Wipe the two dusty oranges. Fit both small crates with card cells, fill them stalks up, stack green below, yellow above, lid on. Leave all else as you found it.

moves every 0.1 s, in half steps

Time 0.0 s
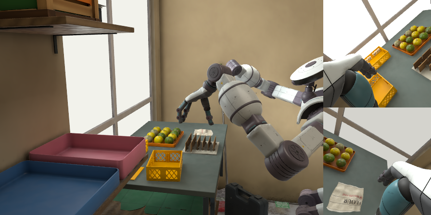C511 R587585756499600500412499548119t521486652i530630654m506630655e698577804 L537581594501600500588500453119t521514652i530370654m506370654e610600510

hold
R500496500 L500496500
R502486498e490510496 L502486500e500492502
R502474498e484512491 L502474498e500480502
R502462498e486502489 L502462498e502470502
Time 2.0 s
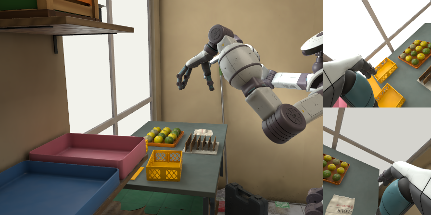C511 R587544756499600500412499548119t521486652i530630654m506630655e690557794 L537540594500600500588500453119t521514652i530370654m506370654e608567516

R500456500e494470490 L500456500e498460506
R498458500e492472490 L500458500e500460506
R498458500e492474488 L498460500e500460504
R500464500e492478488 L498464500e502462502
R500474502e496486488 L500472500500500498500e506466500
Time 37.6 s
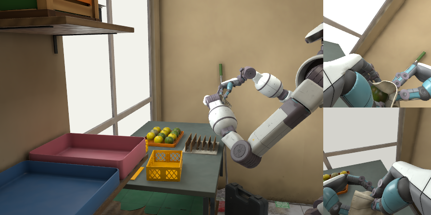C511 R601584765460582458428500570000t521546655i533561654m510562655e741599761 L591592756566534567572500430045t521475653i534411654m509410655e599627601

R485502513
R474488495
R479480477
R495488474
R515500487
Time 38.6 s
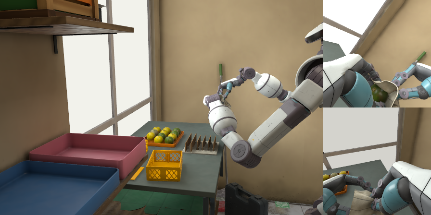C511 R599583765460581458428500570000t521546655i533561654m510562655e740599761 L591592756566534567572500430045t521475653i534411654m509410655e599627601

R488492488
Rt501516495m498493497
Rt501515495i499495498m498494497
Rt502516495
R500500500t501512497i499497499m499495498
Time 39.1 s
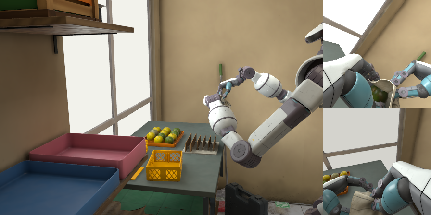C511 R599583764460582458428500570000t521546655i534560654m509562655e739599761 L591592756566534567572500430045t521475653i534411654m509410655e599627601

Rt501511497m500496498
hold
hold
hold
hold
R494500504t501511497
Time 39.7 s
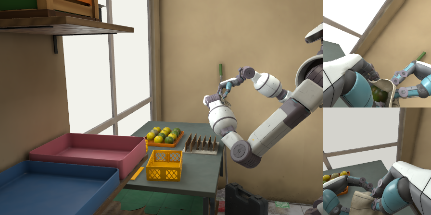C511 R599583764460582458428500570000t521546655i534561655m510562655e739599761 L591592756566534567572500430045t521475653i534411654m509410655e599627601

R490500508
R488494496
R493490480t501512497
R507496480t501513496i499495498m499495497
R520508495t502514496m499494497
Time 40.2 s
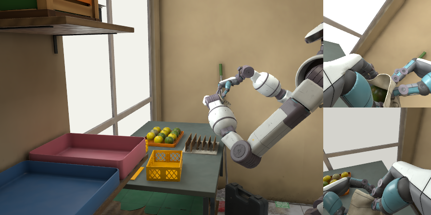C511 R597581762460582458428500570000t521546655i534561655m510562655e737598761 L591592756566534567572500430045t520475653i534411654m509410655e599627601

R522518513t502516495
R513520527i498495498m499493497
R493508520
R476494503t502518494m498493496
R475482481i498494498
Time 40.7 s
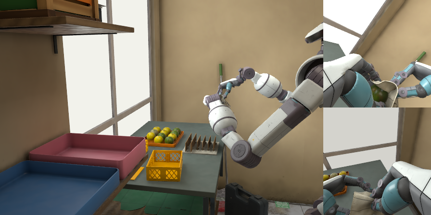C511 R598583766460581458428500570000t521546655i534560654m510562655e739599761 L591592757566534567572500430045t521475653i534411654m509410655e599627601

R487484471
R507494480
R522508497i498494498
R523520515
R513520525t502515495i498495498m500494497
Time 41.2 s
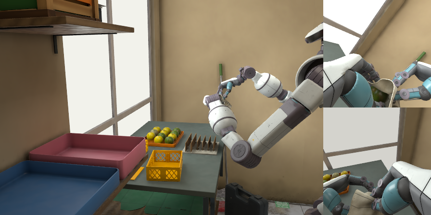C511 R600583764460582459428500570000t520546654i534560654m508562655e740599761 L591592756566534567572500430045t520475653i534411654m509410655e599627601

R491508518t502516495m500493497
R476492501t502517495i498494498
R475482483
R487484473
R509496480
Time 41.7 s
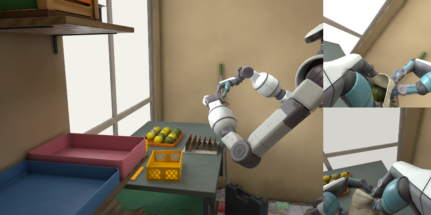C511 R597582763460582458428501570000t521546654i534561654m509562655e736599761 L591592756566534567572500430045t520475653i533411654m509410655e599627601

R522508495
R524518513
R513520525t502515495i498495498m499494497
R497510514t502516495i498494498m499493497
R486494495t502517495
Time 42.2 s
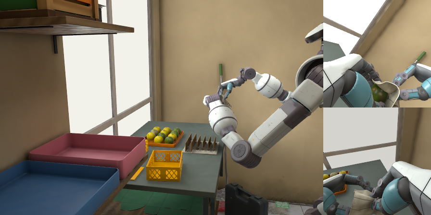C511 R600584766460582458428500570000t521546654i534561654m509562655e741600760 L591592756565534567572500430045t520475653i533411654m509410655e599627601

R487488485
hold
Rt502515496i498494498
Rt501512497i499496499m499495498
Rt501510497
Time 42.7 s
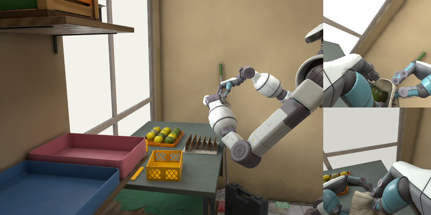C511 R599583764460582458428500570000t521546655i534561655m510562655e738599760 L591592756566534567572500430045t521475653i534411654m509410655e599627601

Rt501511497
hold
hold
R506486504
R512472508
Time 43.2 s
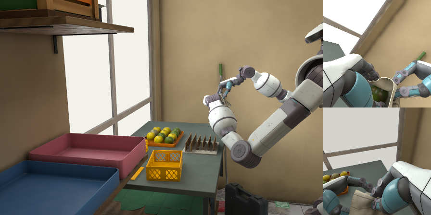C511 R599581764460582458428500570000t521546655i534561655m509562656e738599761 L591592756566534567572500430045t521475653i534411654m509410655e599627601

R516460513502500500500
R516460513
R514466511
R512476506m499495497
R506486504t501512496
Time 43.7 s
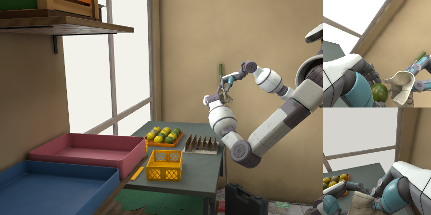C511 R603573767460582459428500570000t521546655i534561655m509562656e739595763 L591592756566534567572500430045t521475653i534411654m509410655e599627601

hold
hold
Ri498495498
Rt501513496m500494497
hold
hold
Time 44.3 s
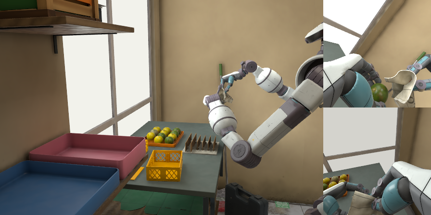C511 R603573767460582459428500570000t521547654i534561655m510563655e739594763 L591592756566534567572500430045t521475653i534411654m509410655e599627601

hold
R500502500t501513496
R496518500
R490534498t501514496
R484540491
R483536485i498494498
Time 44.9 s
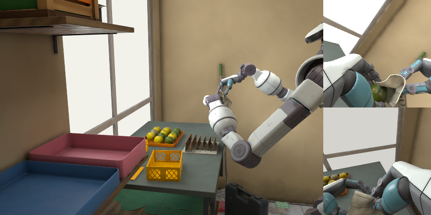C511 R601579766460582459428500570000t521547654i534562655m510563655e739597762 L591592756566534567572500430045t521475653i534411654m509410655e599627601

R483534483m498493497
R485530485t501515496
R488512498
R492496508
R492488496t502517494i498493497m500492496
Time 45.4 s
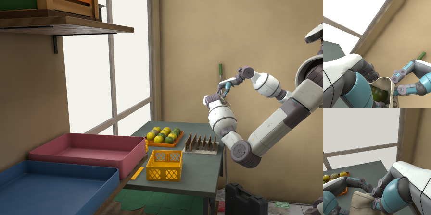C511 R597582765460582459428500570000t520547655i534561655m509562655e737599760 L591592756566534567572500430045t521475653i534411654m509410655e599627601

R495490480
R509498482
R522510497
R521520515
R511520526
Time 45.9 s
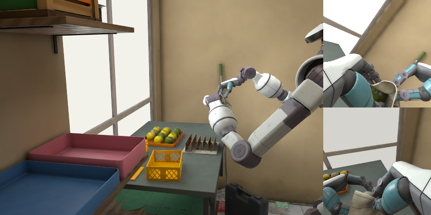C511 R600584764460582459428500570000t521547654i534561654m510562655e740600760 L591592756566534567572500430045t520475653i534411654m509410655e599627601

R489506518t501516495i498494498m498493496
R476492501t502517495i498493498m498492496
R475482481
R489484474t502517495
R509496480
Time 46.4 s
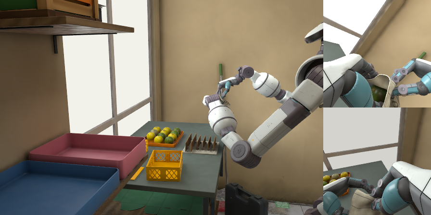C511 R597581763460582459428500570000t521546654i534560654m509562655e736599760 L591592756566534567572500430045t520475653i533411654m509410655e599627601

R524510497
R521520515
R509520524
R489506518
R476492503
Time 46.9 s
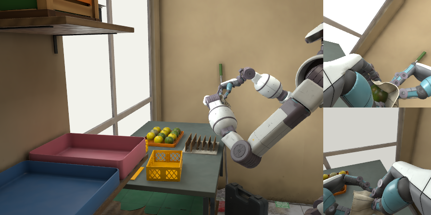C511 R599584766460582459428500570000t521546654i534560654m509562655e740600760 L591592756566534567572500430045t521475653i533411654m509410655e599627601

R477482483
R489484474
R509496480
R522510495
R521520515
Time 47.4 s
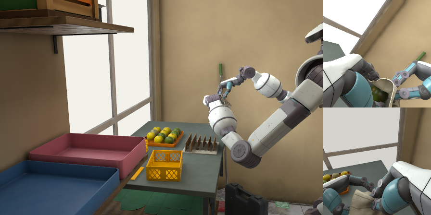C511 R600583763460582459428500570000t521546654i534560654m509562655e738600760 L591592756566534567572500430045t520475653i534411654m509410655e599627601

R511520524t502515495i498495498m499493497
R491506518t502516495
R476492501t502517494i498494498m499493496
R477482483i498495498
R489484474t502517495
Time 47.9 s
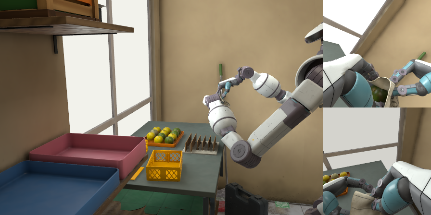C511 R597582764460582459428500570000t521546654i534561654m509562655e736600760 L591592756566534567572500430045t520475653i533411654m509410655e599627601

R509496482t502517495
R522510497
R521520515
R511520524t502515496i498494498m499493497
R496506512t502516495m499492497
